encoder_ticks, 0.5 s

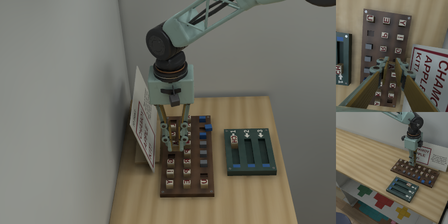R joints -52 50 79 0 51 52, 595 723 957, 0 0 -100, 0 100 0, 19. Torso joints 144. Base. Camera -440 648 1850, 80 7 -60, 4 -100 -6
1457,2614,2952,2048,2626,2640,19,144,0,0,2048

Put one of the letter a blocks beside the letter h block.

1520,2547,3096,2051,2552,2575,11,144,0,0,2048
